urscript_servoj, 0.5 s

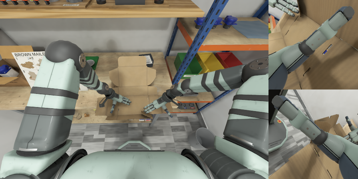R joints 118 33 23 113 8 -24 -122, 376 -159 925, 1 -7 -100, -29 96 -7, 81, tips 103 1 26, 21 124 78, 4 128 87, -15 122 82. L joints 119 -6 -5 107 -31 -7 -78, 425 123 906, 0 23 -97, -7 97 23, 81, tips 103 -1 27, 23 -123 79, 5 -135 77, -14 -123 81. Torso joints 823. Base. Head 0 56. Camera 124 -2 1544, 56 0 -83, 0 -100 0
servoj([2.0582, 0.5815, 0.3929, 1.9723, 0.1358, -0.4265, -2.1272]) # right
rq_move(0) # right
set_thumb([0.103, 0.001, 0.026]) # right
set_index([0.021, 0.124, 0.078]) # right
set_middle([0.004, 0.128, 0.087]) # right
set_ring([-0.015, 0.122, 0.082]) # right
servoj([2.0787, -0.0979, -0.0901, 1.8657, -0.5463, -0.1272, -1.3665]) # left
rq_move(0) # left
set_thumb([0.103, -0.001, 0.027]) # left
set_index([0.023, -0.123, 0.079]) # left
set_middle([0.005, -0.135, 0.077]) # left
set_ring([-0.014, -0.123, 0.081]) # left
set_torso([0.823])
set_base([0.000, 0.000, 0.0000])
set_head([-0.0006, 0.9776])

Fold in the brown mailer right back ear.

servoj([2.3152, 0.8010, 0.2681, 2.0157, 0.2447, -0.4928, -2.0685]) # right
set_index([0.023, 0.123, 0.078]) # right
set_middle([0.004, 0.131, 0.083]) # right
servoj([2.0675, -0.1253, -0.0946, 1.8464, -0.5020, -0.1478, -1.3292]) # left
set_thumb([0.103, -0.001, 0.026]) # left
set_index([0.021, -0.113, 0.089]) # left
set_middle([0.000, -0.123, 0.091]) # left
set_ring([-0.017, -0.111, 0.091]) # left
set_torso([0.821])
set_base([0.000, 0.000, -0.0003])
